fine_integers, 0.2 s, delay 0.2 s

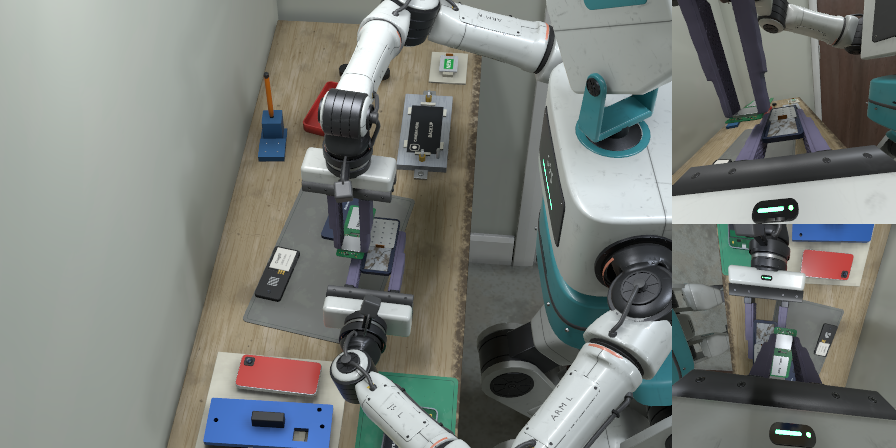R 436 19 161, -1 1 -100, 98 -22 -1, 29. L 389 -21 113, -18 -98 0, -98 18 0, 47. Base. Camera 414 1107 1428, 3 -66 -75, -100 0 -4
43628,1875,16069,-24484,-19558,2,2911,38933,-2120,11295,10785,-12891,10791,4750,0,0,0

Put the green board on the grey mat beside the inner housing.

50196,281,12052,-25207,-18773,-133,2519,38961,-2132,11288,10790,-12887,10797,3733,-21,-4,0
